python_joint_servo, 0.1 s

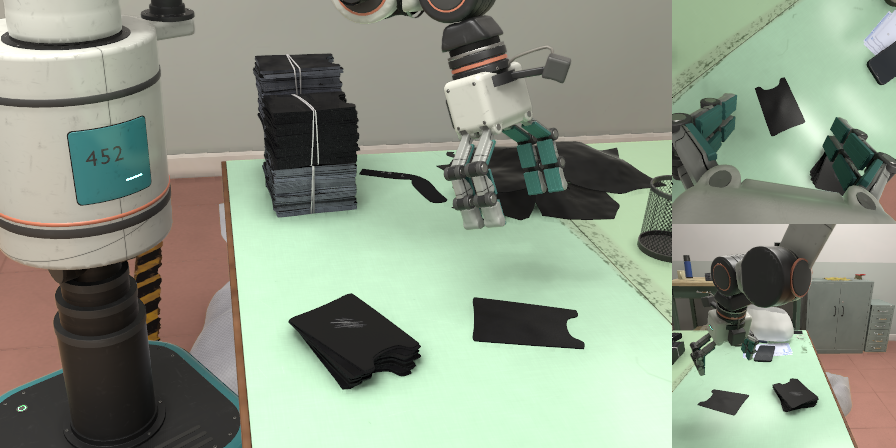R joints -19 48 148 -7 66 -164, 718 216 145, 42 4 -91, 9 -100 0, 120. Torso joints 133. Camera 1164 -455 516, -67 59 -45, 66 75 2
arm.servo_j([-0.340, 0.834, 2.577, -0.114, 1.145, -2.871])
arm.gripper.move(0.120)
torso.move(0.133)

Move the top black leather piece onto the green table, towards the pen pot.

finish()
